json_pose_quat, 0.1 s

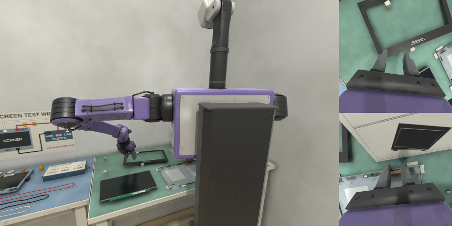R 405 25 30, 40 13 -91, 32 -95 0, 29. L 364 400 75, 39 -16 -91, -37 -93 0, 44. Base. Camera -531 214 538, 98 -6 -21, -6 -100 1
{"right": {"position": [0.405, 0.025, 0.030], "rotation": [0.034, -0.963, -0.159, -0.213], "gripper": 0.029}, "left": {"position": [0.364, 0.400, 0.075], "rotation": [0.042, 0.958, -0.186, 0.212], "gripper": 0.044}, "base": [0.000, 0.000, 0.000]}

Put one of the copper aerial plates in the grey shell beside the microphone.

{"right": {"position": [0.406, 0.025, 0.022], "gripper": 0.025}}
